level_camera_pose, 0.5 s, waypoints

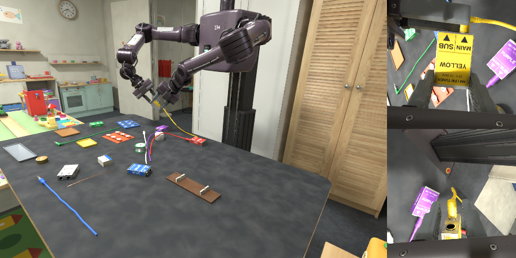R -195 253 1130, 65 76 10, 75 -65 12, 28. L -180 249 1051, -66 71 25, 74 66 10, 44. Base. Camera 402, 1 33 94, 100 -3 0
R451563533565576510575435512028 L455562513434571525574566510044 B500500500

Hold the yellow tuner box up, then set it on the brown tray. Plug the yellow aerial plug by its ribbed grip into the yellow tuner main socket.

R446558534564576510575435512028 L455562513434571525574566511035
